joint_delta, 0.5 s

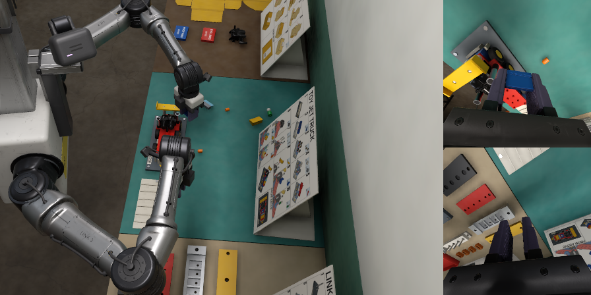R joints 101 53 -85 127 104 -97 -73, 399 -210 1028, 0 0 -100, 54 84 0, 18. L joints 101 41 -104 112 95 -80 -77, 481 164 929, 1 0 -100, 54 -84 0, 32. Torso joints 247. Base. Camera 333 -1005 2194, 14 62 -78, 99 -16 5

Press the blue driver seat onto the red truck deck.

R495501497502494504500500 L502480480617475528999489 T505 B500500500
